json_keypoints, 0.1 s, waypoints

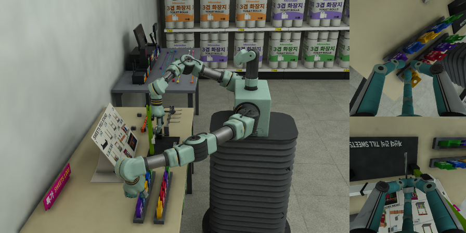R 516 83 173, 1 20 -98, 47 87 19, 7, tips 0 -8 145, 5 1 145, -18 11 146. L 496 558 132, 3 -49 -87, 5 -87 49, 15, tips 0 16 146, 13 -7 146, -13 -8 146. Base. Camera 128 1670 1052, 16 -89 -44, -99 -16 -3
{"right": {"points": [514.7, 59.2, 290.1, 510.0, 71.8, 170.1, 522.6, 95.2, 175.1], "thumb": [0.0, -7.7, 144.9], "index": [5.4, 1.1, 144.9], "middle": [-18.3, 10.9, 146.1]}, "left": {"points": [492.9, 616.7, 236.9, 497.4, 543.1, 140.6, 495.5, 573.4, 123.6], "thumb": [0.0, 15.6, 146.5], "index": [13.3, -7.4, 146.4], "middle": [-13.4, -7.5, 146.4]}, "base": [0.0, 0.0, 0.000]}

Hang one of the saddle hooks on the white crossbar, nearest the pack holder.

{"right": {"points": [513.8, 59.7, 277.8, 509.4, 70.5, 157.5, 523.1, 96.2, 163.0], "thumb": [0.0, 10.3, 133.9], "index": [-17.6, -9.9, 126.9], "middle": [6.7, -4.2, 130.1]}, "left": {"points": [493.1, 616.6, 236.6, 497.4, 542.9, 140.3, 495.5, 573.6, 123.2], "thumb": [0.0, 15.7, 146.5], "index": [13.5, -7.7, 146.6], "middle": [-13.6, -7.8, 146.5]}, "base": [0.0, -0.1, 0.000]}
